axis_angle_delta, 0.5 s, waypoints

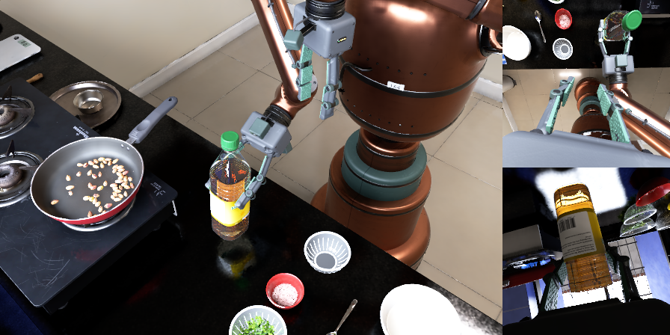R 749 -42 150, 90 4 -43, -4 100 0, 73. L 593 62 360, 1 -1 -100, -27 -96 0, 56. Camera 1183 440 924, -49 -46 -74, -66 75 -3

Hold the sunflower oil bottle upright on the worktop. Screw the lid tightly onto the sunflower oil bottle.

right position: 1.1 0.4 -1.9; rotation: 0.38 -0.68 0.63 0.3; gripper: 7.0
left position: -0.5 0.9 0.2; rotation: 0.79 0.61 0.06 0.4
